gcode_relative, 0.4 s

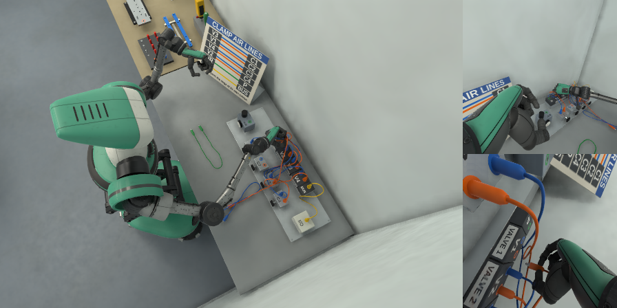R 732 -55 125, 87 -31 -39, 33 94 -1, 2, tips 17 34 107, 20 56 108, 7 46 63, -10 43 55, -22 42 51. L 411 257 324, 8 -70 -71, -98 9 -20, 12, tips 17 -28 106, 17 -67 108, 7 -44 74, -10 -40 66, -21 -39 59. Base. Camera 315 -551 1425, 10 35 -93, 96 -26 0

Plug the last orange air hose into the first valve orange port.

T1 G91 G1 X-1.0 Y-0.7 Z-5.3 A1.2 B-1.8 C0.0 S0.0
